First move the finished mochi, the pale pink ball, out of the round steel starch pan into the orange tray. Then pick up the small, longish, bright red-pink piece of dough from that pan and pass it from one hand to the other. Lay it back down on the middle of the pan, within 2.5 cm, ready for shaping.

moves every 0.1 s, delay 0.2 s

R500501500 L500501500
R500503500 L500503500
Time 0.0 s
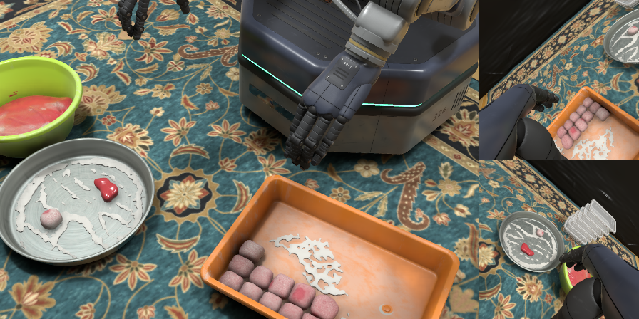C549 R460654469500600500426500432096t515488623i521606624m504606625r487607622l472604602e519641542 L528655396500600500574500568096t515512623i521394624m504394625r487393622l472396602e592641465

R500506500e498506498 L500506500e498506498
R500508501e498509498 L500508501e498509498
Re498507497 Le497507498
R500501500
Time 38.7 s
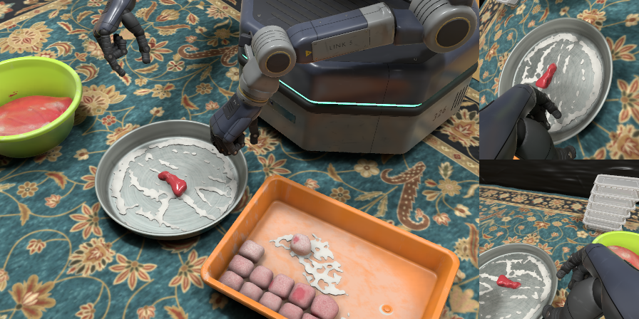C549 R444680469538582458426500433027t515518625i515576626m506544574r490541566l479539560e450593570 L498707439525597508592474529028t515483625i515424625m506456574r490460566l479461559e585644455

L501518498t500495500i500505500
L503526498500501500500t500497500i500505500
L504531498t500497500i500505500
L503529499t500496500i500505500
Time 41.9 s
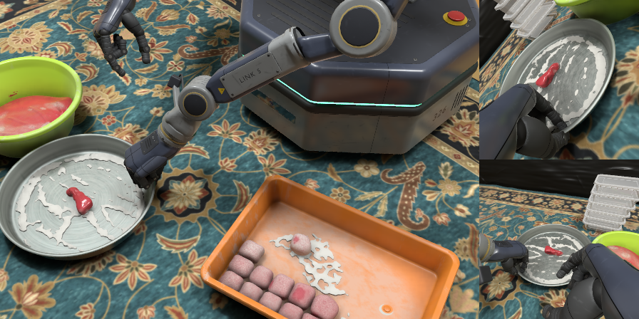C549 R444680469538582458426500433027t515518625i515576626m506544574r490541566l479539560e450593570 L452719425500600500596500529000t516460623i519447625m507455563r490459557l478459551e545630427

hold
hold
hold
hold
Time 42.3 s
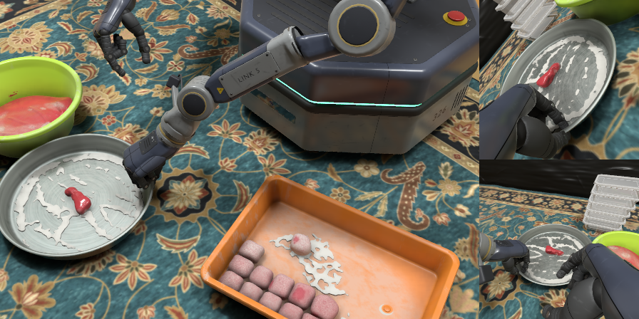C549 R444680469538582458426500433027t515517625i515576626m506544574r490541566l479539560e450593570 L452719425500600500596500529000t517460624i520447625m507455562r490457556l478459551e545629427

Lt502481492
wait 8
Lt503481492i500518491
hold
hold
Li503516493
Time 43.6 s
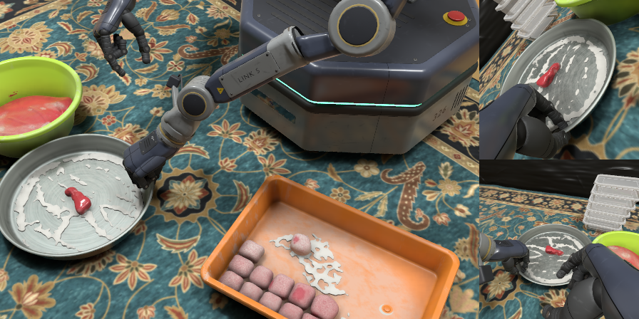C549 R444680469538582458426500433027t515518625i515576626m506544574r490541566l479539560e450593570 L452719425500600500596500529000t516460624i516447625m507455562r490457556l478459551e545629427

hold
hold
hold
hold
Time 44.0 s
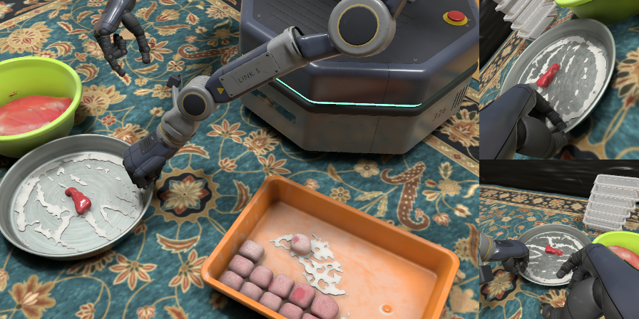C549 R444680469538582458426500433027t515517625i515576626m506544574r490541566l479539560e450593570 L452719425500600500596500529000t516460623i517447625m507455562r490457556l478459551e545629427

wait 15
Lt505481492
L500500500t502491497i501508497
L501500501t500501500i500499500
Lt500502500i500498500
Lt500503500i500498500
